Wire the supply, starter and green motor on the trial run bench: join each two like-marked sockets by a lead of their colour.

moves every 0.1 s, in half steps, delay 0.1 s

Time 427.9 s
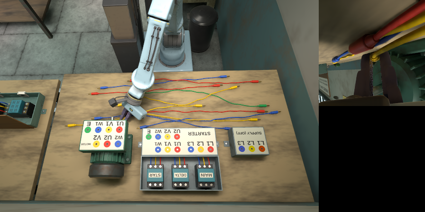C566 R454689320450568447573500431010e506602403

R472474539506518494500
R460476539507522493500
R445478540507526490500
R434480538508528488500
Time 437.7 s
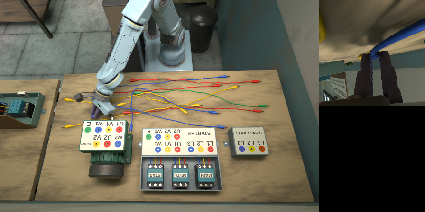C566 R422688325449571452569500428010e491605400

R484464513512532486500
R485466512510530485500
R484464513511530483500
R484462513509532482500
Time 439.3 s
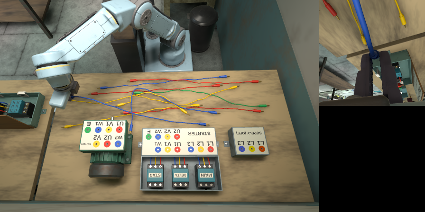C566 R413654330481598503482500402010e475615391

R522468485496530481500
R524468485493530481500
R527468484492532483500
R527470482492532483500
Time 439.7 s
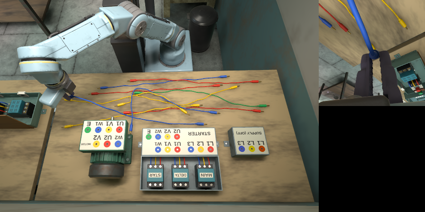C566 R418646327496600501459499409010e471621386

R528472480490530482500
R527472482489530483500
R529472481488532485500
R529474478488530485500
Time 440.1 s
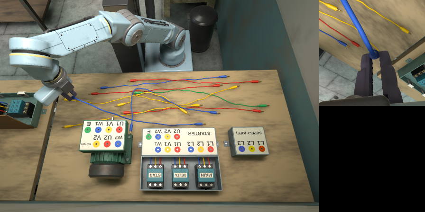C566 R424640323508600494439500421010e467625382

R530474477485530486500
R528478475485532486500
R529476474484532487500
R526480472483530489500
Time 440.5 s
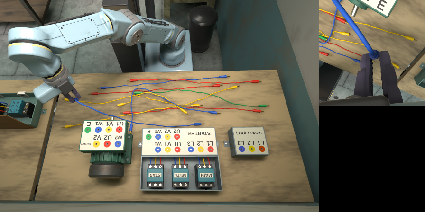C566 R430634318515597481422500438010e467625382

R529482471482530491500
R528486468482530491500
R528490465483532493500
R525496466483532493500
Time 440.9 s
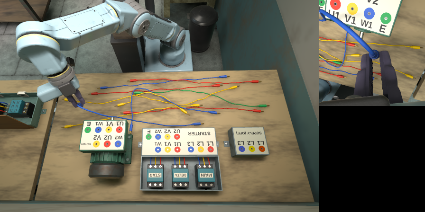C566 R437631311516592465410500457010e473619386

R526504464480532494500
R522512467480532494500
R519518472481530497500
R513524477481530497500
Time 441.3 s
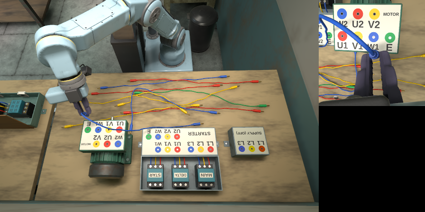C566 R442633303510586449402500480010e483612391

R509528482481530500500
R506530487483528501500
R507532490486522500500
R503532492490516501500
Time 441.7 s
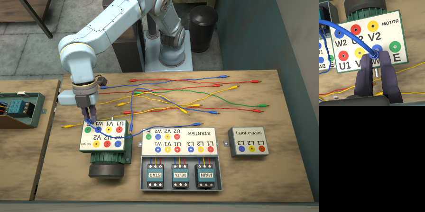C566 R444639300499578437400500502010e491607397

R501526496494510501500
R501522498
R500514500499502502500
hold
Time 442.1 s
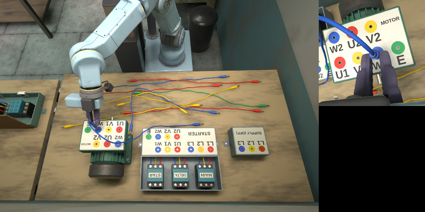C566 R445645299495575435400500508010e494605399

R500502500
hold
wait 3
R499502497
R501506496
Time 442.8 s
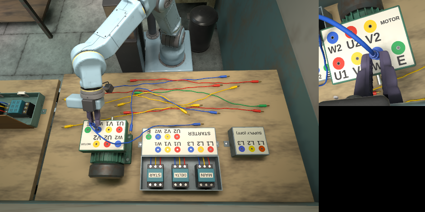C566 R445645299494575434400500509010e494605399

R501508496
R501508498
R501510498
R500510500
